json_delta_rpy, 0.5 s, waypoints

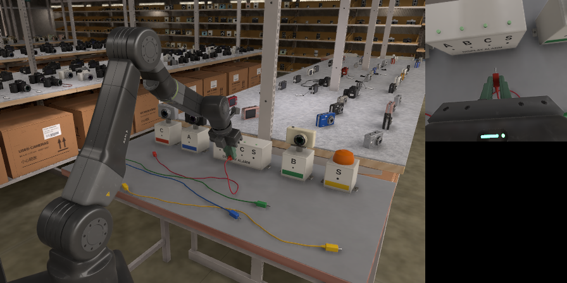R 628 285 88, 39 19 -90, 46 -89 1, 13. Base. Camera 42 -687 570, 43 83 -35, 89 -46 0

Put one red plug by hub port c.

{"arm": {"position": {"x": 21.3, "y": 24.8, "z": -15.0}, "rotation": {"roll": 0.4, "pitch": -0.2, "yaw": 1.7}, "grip": 0.00}, "base": {"forward": 0.0, "left": 0.1, "turn_left": 0.0}}
